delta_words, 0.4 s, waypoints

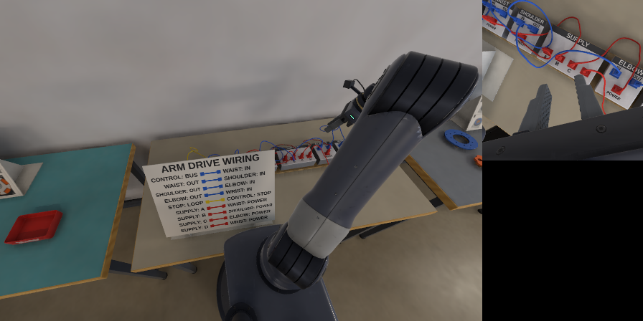R 347 486 516, -41 90 17, 57 11 81, 32. Base. Head -10 54. Camera 770, 0 81 59, 100 0 0

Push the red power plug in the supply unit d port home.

R right 11 down 150 away 10 tipaway 8 cw 15 tipleft 1 E501500
